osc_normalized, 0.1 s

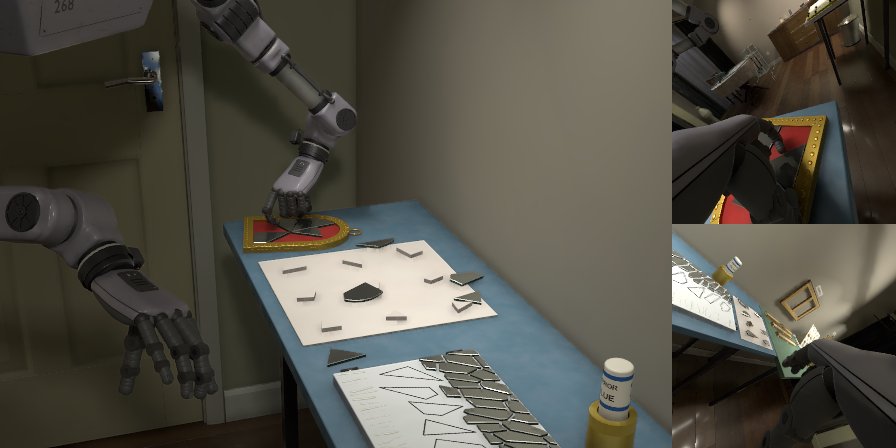R 331 -243 971, 25 -33 -91, 96 -1 27, 96, tips 15 -12 123, 26 105 124, 5 106 125, -16 106 122, -40 102 103. L 31 578 813, -1 0 -100, 22 97 0, 30, tips 15 -16 110, 24 -77 111, 5 -45 64, -12 -42 56, -28 -40 52. Base. Camera 906 -954 1539, -41 83 -38, 90 45 -1

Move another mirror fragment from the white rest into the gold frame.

[0.000, 0.000, 0.000, 0.000, 0.000, 0.000, -1.00, 0.000, 0.000, 0.000, 0.000, 0.000, 0.000, 0.000, 0.000, 0.000, 0.000, 0.000, 0.000, 0.000, 0.000, 0.000, 0.000, 0.001, 0.009, 0.000, 0.000, 0.000, 0.38, 0.000, 0.000, 0.000, 0.000, 0.000, 0.000, 0.000, 0.000, 0.000, 0.000, 0.000, 0.000, 0.000, 0.000, 0.000, 0.000, 0.000, 0.000]
